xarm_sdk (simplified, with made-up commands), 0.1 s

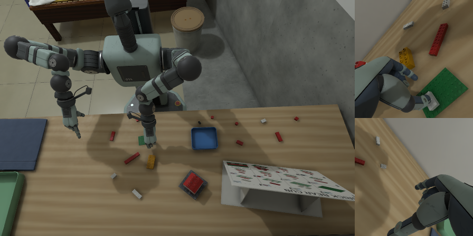R 415 -201 195, 0 0 -100, 100 0 0, 61, tips 13 -11 103, 13 89 104, 5 37 62, -9 33 55. L 436 63 25, -3 -8 -100, -99 -12 4, 22, tips 12 -15 104, 12 -63 106, 5 -37 62, -8 -34 55. Base. Camera 786 239 1037, -42 -3 -91, 2 100 -4
right.set_servo_cartesian([414.6, -201.4, 195.3, 179.9, -0.1, 90.0])
right.set_gripper_position(640)
right.move_thumb(12.7, -10.6, 103.2)
right.move_index(13.0, 88.8, 103.9)
right.move_middle(5.3, 36.6, 62.4)
right.move_ring(-8.6, 33.3, 55.4)
left.set_servo_cartesian([436.1, 63.4, 24.8, 177.7, -4.1, -83.1])
left.set_gripper_position(232)
left.move_thumb(12.5, -15.4, 104.0)
left.move_index(12.4, -63.2, 105.9)
left.move_middle(5.2, -36.8, 62.4)
left.move_ring(-8.2, -33.8, 55.1)
base.move(0.0, 0.0, 0.0)

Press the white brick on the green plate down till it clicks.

right.set_servo_cartesian([416.0, -201.1, 194.7, 180.0, 0.0, 90.0])
right.set_gripper_position(642)
right.move_thumb(12.5, -10.3, 103.3)
right.move_index(13.8, 89.0, 104.3)
right.move_middle(5.3, 36.6, 62.3)
right.move_ring(-8.6, 33.3, 55.3)
left.set_servo_cartesian([433.5, 66.6, 9.0, 179.6, -4.0, -83.3])
left.set_gripper_position(224)
left.move_thumb(12.5, -16.2, 103.9)
left.move_index(12.3, -63.0, 105.8)
left.move_middle(5.4, -36.9, 62.6)
left.move_ring(-8.2, -33.8, 55.2)
base.move(-0.1, -0.1, 0.0)
